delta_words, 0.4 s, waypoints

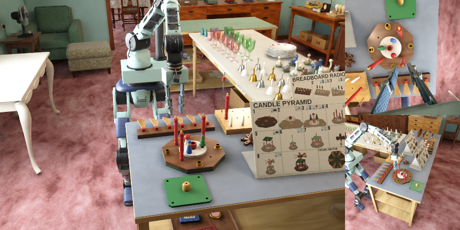R 3 590 1226, 1 100 0, -94 1 -34, 34. Base. Camera 794, -1 45 89, 100 2 0

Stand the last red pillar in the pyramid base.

R up 9 tipaway 0 B500500500
